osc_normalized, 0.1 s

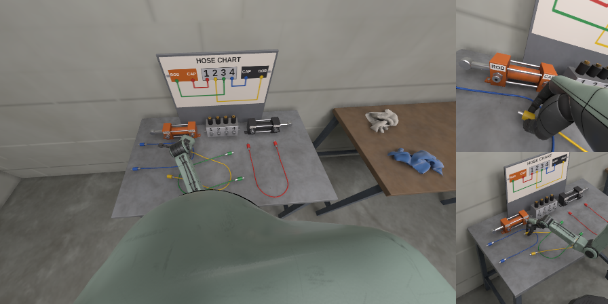R 689 56 35, 19 26 -95, 81 -59 0, 4, tips 19 40 149, 21 74 150, 8 53 82, -13 49 73. Base. Head -20 57. Camera 96 -24 831, 50 -19 -84, -35 -94 0

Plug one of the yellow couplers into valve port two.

[-0.019, -0.071, 0.092, -0.029, -0.006, -0.118, 1.00, 0.000, 0.000, 0.000, 0.000, 0.000, 0.000, 0.000, 0.000, 0.000, 0.000, 0.000, 0.000, 0.000, 0.000, 0.000, 0.000, 0.000]
